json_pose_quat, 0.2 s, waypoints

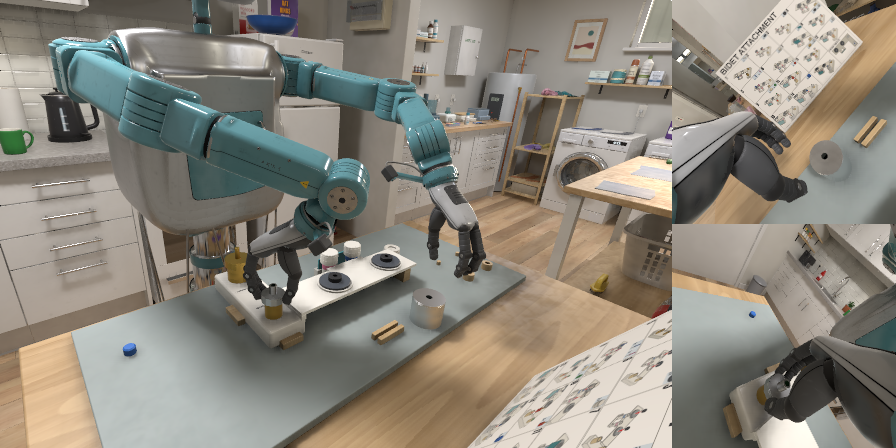R 475 -135 92, -2 -1 -100, -91 -41 2, 33, tips 15 22 124, 24 69 126, 7 70 125. L 640 133 126, 2 0 -100, -97 26 -2, 52, tips 15 -13 125, 24 -80 126, 6 -80 125. Base. Camera 898 -439 436, -63 67 -39, 71 70 5
{"right": {"position": [0.475, -0.135, 0.092], "rotation": [0.010, 0.839, -0.545, -0.006], "gripper": 0.033, "thumb": [0.015, 0.022, 0.124], "index": [0.024, 0.069, 0.126], "middle": [0.007, 0.070, 0.125]}, "left": {"position": [0.640, 0.133, 0.126], "rotation": [0.007, -0.609, 0.793, -0.008], "gripper": 0.052, "thumb": [0.015, -0.013, 0.125], "index": [0.024, -0.080, 0.126], "middle": [0.006, -0.080, 0.125]}, "base": [0.000, 0.000, 0.000]}

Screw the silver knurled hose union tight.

{"right": {"position": [0.474, -0.135, 0.092], "rotation": [0.009, 0.763, -0.647, -0.008], "gripper": 0.018, "thumb": [0.016, 0.032, 0.123], "index": [0.023, 0.064, 0.125], "middle": [0.006, 0.066, 0.124]}, "left": {"thumb": [0.016, -0.013, 0.125], "index": [0.024, -0.081, 0.126]}}
